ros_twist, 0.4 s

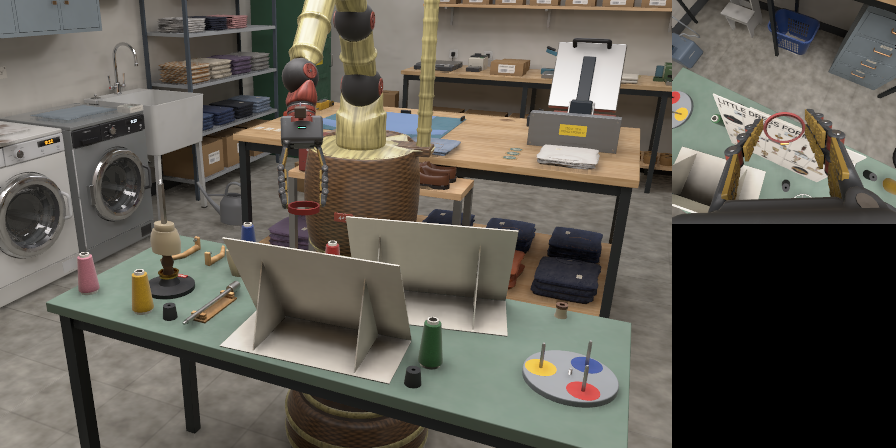R 724 79 379, 47 21 -86, 39 -92 -1, 67. Base. Camera 1934 560 805, -89 -30 -35, -32 95 1

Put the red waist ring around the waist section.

twist: {linear: {x: -0.016, y: -0.242, z: 0.021}, angular: {x: 0.02, y: 0.00, z: -0.21}}
gripper: {position: 0.057}
cmd_vel: {linear: {x: 0.000, y: 0.000}, angular: {z: 0.000}}
